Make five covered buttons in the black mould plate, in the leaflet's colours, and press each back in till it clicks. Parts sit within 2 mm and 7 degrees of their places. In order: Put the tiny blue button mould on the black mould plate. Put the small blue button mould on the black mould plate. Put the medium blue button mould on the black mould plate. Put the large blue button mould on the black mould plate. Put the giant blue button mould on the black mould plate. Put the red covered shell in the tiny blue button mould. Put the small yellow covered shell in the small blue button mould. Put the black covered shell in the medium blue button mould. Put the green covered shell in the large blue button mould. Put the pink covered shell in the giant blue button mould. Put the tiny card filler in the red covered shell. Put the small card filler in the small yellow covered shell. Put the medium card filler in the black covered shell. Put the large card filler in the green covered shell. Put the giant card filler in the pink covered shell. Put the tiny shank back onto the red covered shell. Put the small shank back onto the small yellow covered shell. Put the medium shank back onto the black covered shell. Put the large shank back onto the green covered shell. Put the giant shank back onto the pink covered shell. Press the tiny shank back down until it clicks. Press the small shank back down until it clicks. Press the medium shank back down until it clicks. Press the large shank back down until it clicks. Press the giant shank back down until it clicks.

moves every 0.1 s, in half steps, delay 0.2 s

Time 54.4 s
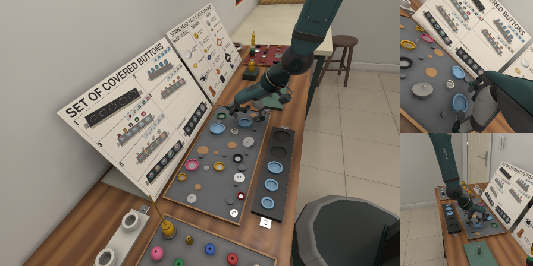C543 R526610381498600501408498538033t516514609i515580609m506544574e579474364

R500524500
R500522500
R498514501
R500508500
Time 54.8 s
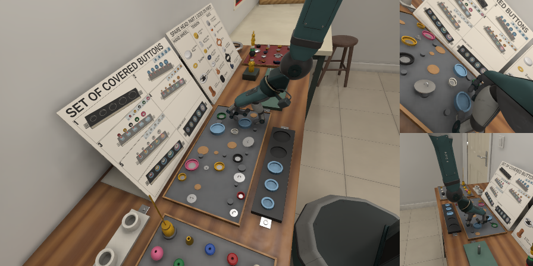C543 R526614381498600501408498538033t516514609i515580609m506544574e577477364

hold
hold
Rt500504498i501495498
Rt501505498
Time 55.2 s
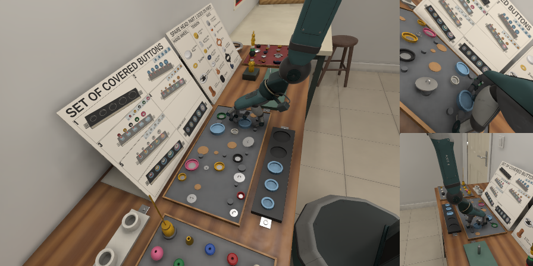C543 R526617381498600501408498538033t516514609i515580609m506544574e576479365

hold
Rt500503499i500495500
Rt500504499
Rt500500499i500499500
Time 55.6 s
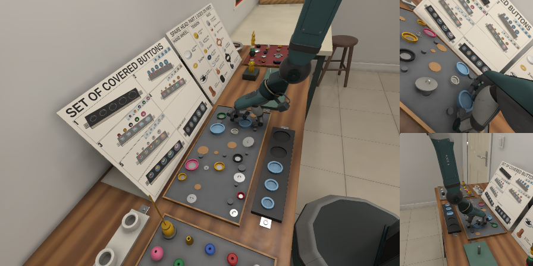C543 R526617381498600501408498538026t517518607i516575608m506544574e576479365

R501502502t500502499i500498498m500500498
Rm500500497
R500500500t500503500m500500497
Ri500497500m500500497
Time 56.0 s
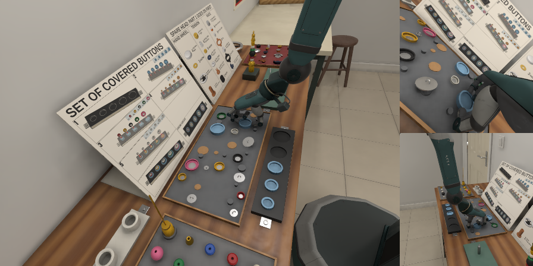C543 R526617381498600501408498538025t516519606i516573607m506544573e576479365

Rm500500497
Rm500500497
hold
Rm500500498
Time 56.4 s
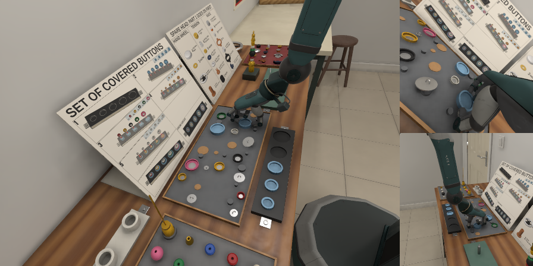C543 R526617381498600501408498538024t516519607i516573608m506544569e576479365

R500494500
R500488500
R502476499
R504468494
R511466480500498500500
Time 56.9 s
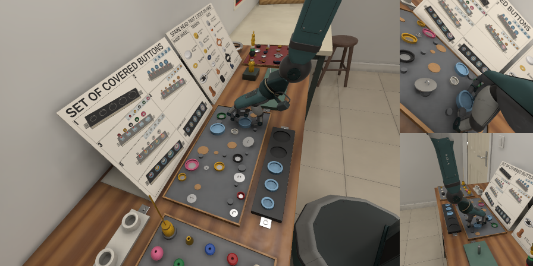C543 R526615381498600501408498538024t516519607i516573608m506544567e577478364

R521470463500494500500
R530478446500490500500
R535488433500488500500
R541498422500486500500
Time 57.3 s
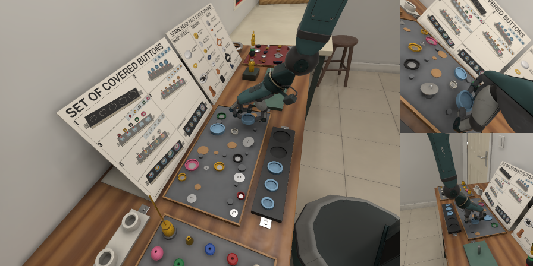C543 R529609377498600501407498536024t516519607i516573608m506544567e580472361

R545500416499484498500
R541502422499484498500
R535502433500486500500
R527504445500488500500
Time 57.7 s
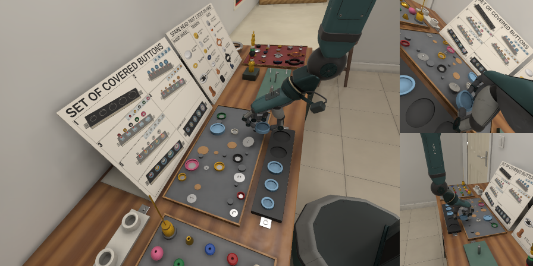C543 R537607362498600501404498527024t516519607i516573608m506544567e580468354

R523506456500490500500
R515510468499494498500
R509512479499496498500
R502510490
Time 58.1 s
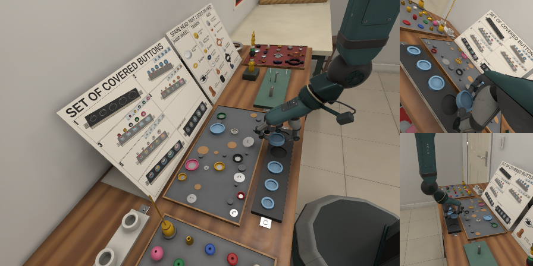C543 R543608351498600501402498517024t516519607i516573608m506544567e579468348

hold
R501502497
hold
R500500500500500500500
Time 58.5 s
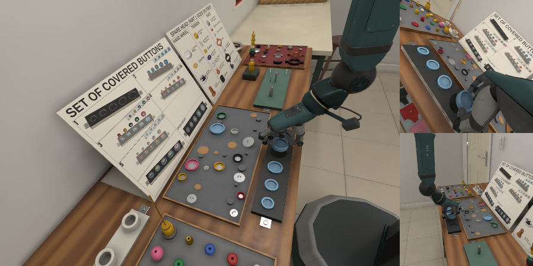C543 R545610348498600500401498516024t516519607i516573608m506544567e578470347

hold
hold
R500500500
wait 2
R499508498
R501516497497502499500
R500522496496504500500
R498522496496504500500
